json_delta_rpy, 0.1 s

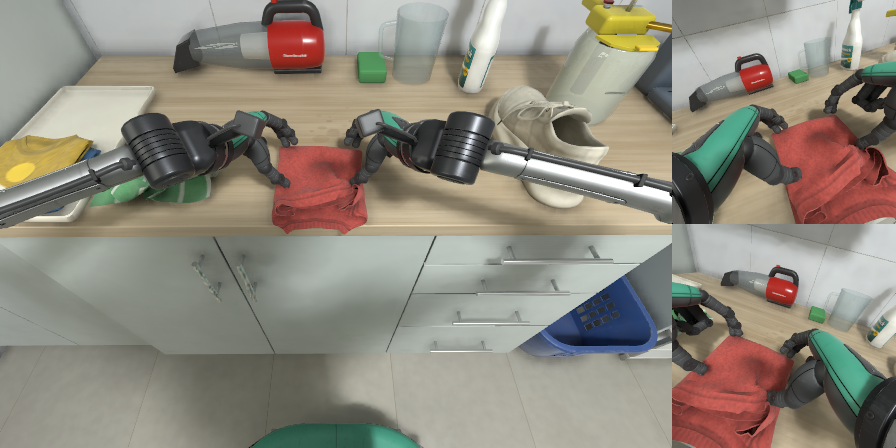R 547 -31 927, 20 46 -87, 97 3 24, 64, tips 15 7 125, 24 87 126, 6 87 126, -10 41 66, -21 39 60. L 543 85 929, 21 -47 -86, -97 2 -25, 67, tips 15 -6 125, 24 -88 126, 6 -88 126, -10 -41 65, -22 -39 60. Base. Head 0 46. Camera 130 0 1294, 61 0 -80, 0 -100 0

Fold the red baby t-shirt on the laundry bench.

{"right": {"position": {"x": 0.3, "y": -0.1, "z": -2.1}, "grip": 0.85, "thumb": {"thumb_x": 0.0, "thumb_y": -4.9, "thumb_z": 0.0}, "index": {"index_x": 0.0, "index_y": 6.2, "index_z": 0.0}, "middle": {"middle_x": 0.0, "middle_y": 6.1, "middle_z": 0.0}}, "left": {"position": {"x": 0.3, "y": -0.1, "z": -2.1}, "grip": 0.87, "thumb": {"thumb_x": 0.0, "thumb_y": 5.2, "thumb_z": 0.0}, "index": {"index_x": 0.0, "index_y": -5.2, "index_z": 0.0}, "middle": {"middle_x": 0.0, "middle_y": -6.1, "middle_z": 0.0}}}
